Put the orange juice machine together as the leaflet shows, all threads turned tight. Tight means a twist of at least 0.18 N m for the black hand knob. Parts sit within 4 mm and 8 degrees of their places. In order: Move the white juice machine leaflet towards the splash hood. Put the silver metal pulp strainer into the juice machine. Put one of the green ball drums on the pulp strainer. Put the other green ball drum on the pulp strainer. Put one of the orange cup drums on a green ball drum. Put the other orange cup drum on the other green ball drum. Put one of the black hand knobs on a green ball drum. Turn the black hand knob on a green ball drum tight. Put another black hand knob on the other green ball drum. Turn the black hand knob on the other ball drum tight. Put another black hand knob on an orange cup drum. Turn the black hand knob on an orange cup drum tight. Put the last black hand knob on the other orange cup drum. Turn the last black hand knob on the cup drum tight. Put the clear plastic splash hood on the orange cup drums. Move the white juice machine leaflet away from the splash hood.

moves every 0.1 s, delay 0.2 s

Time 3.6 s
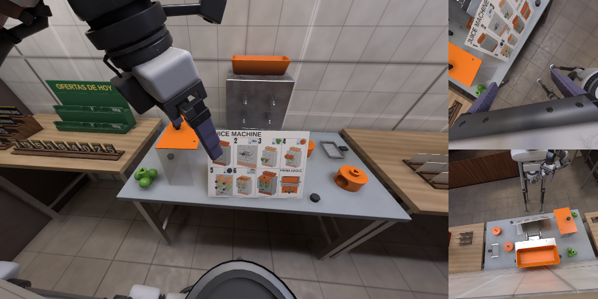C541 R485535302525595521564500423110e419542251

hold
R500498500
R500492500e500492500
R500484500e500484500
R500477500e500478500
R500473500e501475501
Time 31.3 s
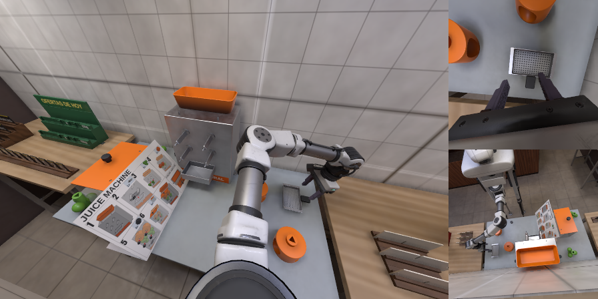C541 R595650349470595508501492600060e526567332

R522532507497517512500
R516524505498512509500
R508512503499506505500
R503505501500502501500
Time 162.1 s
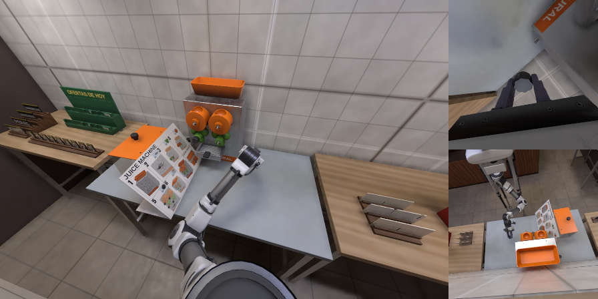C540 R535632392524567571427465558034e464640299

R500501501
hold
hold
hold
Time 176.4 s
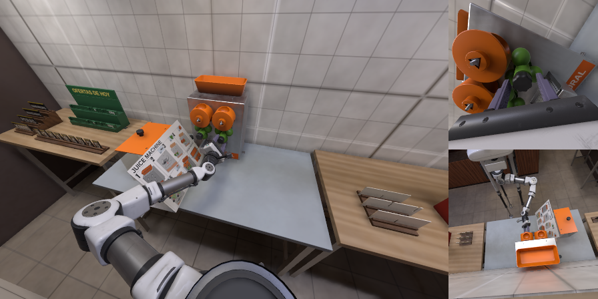C541 R493620412526501597571568481053e424596286

R499500500485500444500
R501500499485500444500
R501500500485499444500
R501500500485500444500
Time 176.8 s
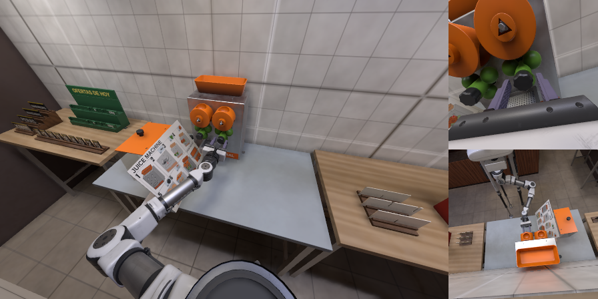C541 R493620412526501597597501474053e426611281

R500500500485500444500
R499500500485500444500e522536491
R500500500485499445500
R500500500485499445500
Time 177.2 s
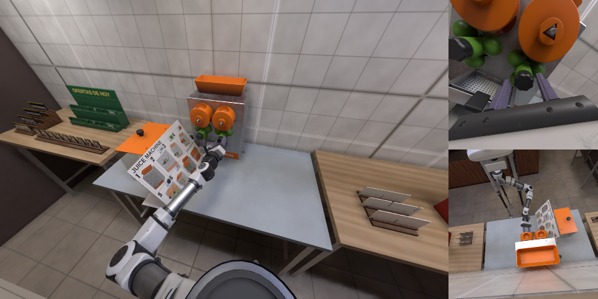C541 R493620412526501597566426483053e433626277

R500500500486500444500
R500500500486500444500
R500500500485500444500
R500500500485500445500
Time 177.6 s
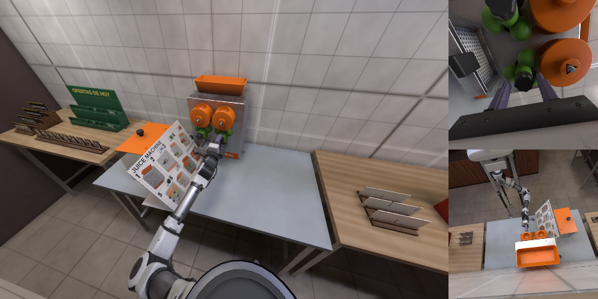C541 R493620412526500597491400502053e443639274

R500500500485500444500
R500500500485500444500
R500500500485500444500
R500500500485500445500
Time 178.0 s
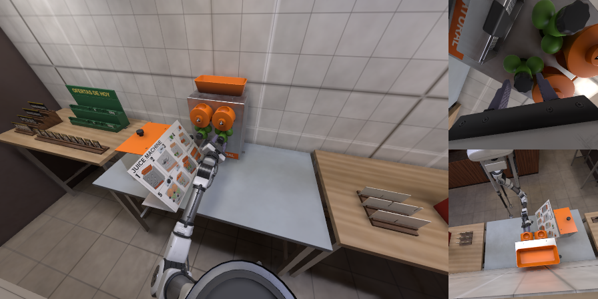C541 R493620412526500597417449522053e459652273

R500500500485500444500e531513501
R500500500485500444500
R500500500486500447475
R500500500490500463500
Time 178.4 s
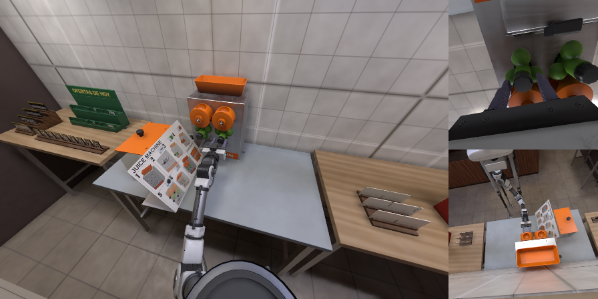C541 R493620411526500597405519525053e469657273

R500500500495499481500
hold
R500500500500500499500
hold
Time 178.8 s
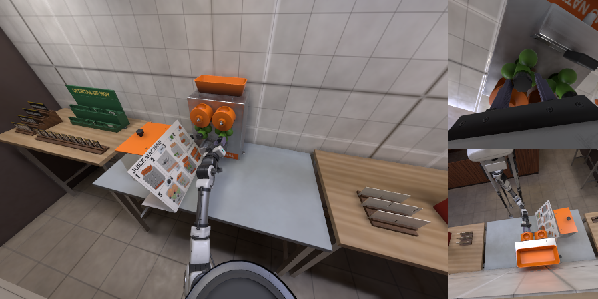C541 R493620411525501597424562520041e476659274

hold
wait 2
R498501501506500523500e489497499
R498501501512500545500
R498501501515499557500e473491498
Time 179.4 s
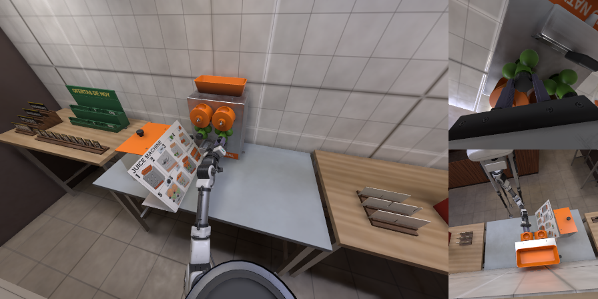C541 R493620411526500597418553522036e475659273

R498502501515499558500
R498502501515499558500
R498502501515499558500
R498502501515499558500
